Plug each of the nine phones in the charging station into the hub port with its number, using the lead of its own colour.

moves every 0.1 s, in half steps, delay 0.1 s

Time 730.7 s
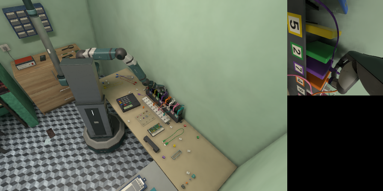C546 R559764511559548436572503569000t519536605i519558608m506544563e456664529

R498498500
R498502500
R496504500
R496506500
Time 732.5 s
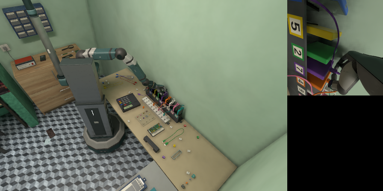C546 R558765511559549436572503569007t516531605i518562608m506545562e456664529

R489482507t501499501m500501507
R490486505m500500506
R494492503m500500505
R498496500m500499504
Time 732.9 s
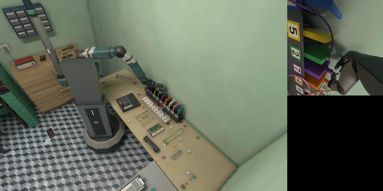C546 R556761513560549436572503570008t517531606i518564608m506545570e455659530

Rm500500502
Rm500500502
Rm500500501
R495480507
R487454511500498500500
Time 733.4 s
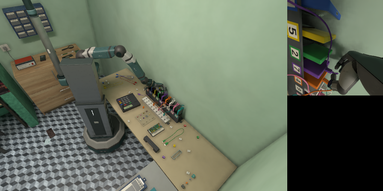C546 R556761513560549436572503570008t517531606i518564608m506544574e455659530

R469432507
R451424497500500500500
R442432486500504500500
R437444478
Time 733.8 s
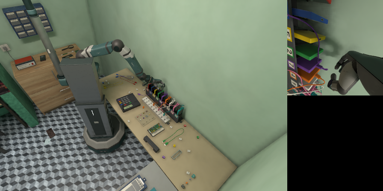C546 R550748515560548437571503570008t517531606i518564608m506544574e450644531

R447458477500504500500
R462470482500504500500
R479484488
R491494493
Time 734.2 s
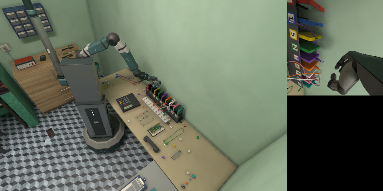C546 R538738511559548435573503568008t517531606i518564608m506544574e444632529

hold
hold
hold
hold
B499500498
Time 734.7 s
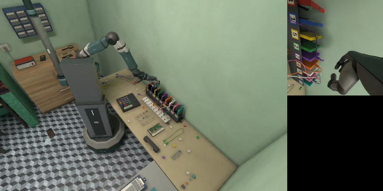C546 R537737510558548435573503568008t517531606i518564608m506544574e443631529

B490500489
B476501476
R501500492 B462501463
B452502454
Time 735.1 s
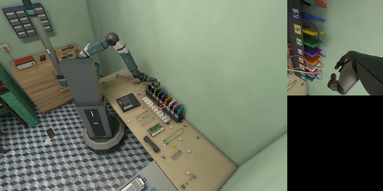C546 R537737501556548432576503565008t517531606i518564608m506544574e444631522

R500500498 B445503445
R498500500 B441503441
B440503442
B442503444
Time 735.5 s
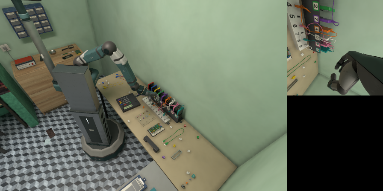C546 R531737451544548424585503552008t517531606i518564608m506544574e443631487

B450503450
R500498504500500500500 B460502460
B472501473
B485501487
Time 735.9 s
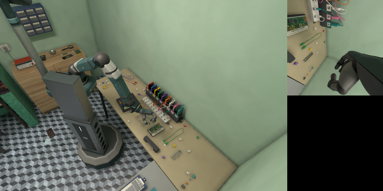C546 R518738404532549419592503538008t517531606i518564608m506544574e436631455

R500500504 B497500493
B505500487
B509500474
R498500498 B512500460
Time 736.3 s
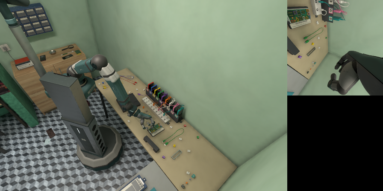C546 R515737397529548418594503535008t517531606i518564608m506544574e435631450

R498500496 B515500448
B518499439
B521499431
R500500500 B523499427
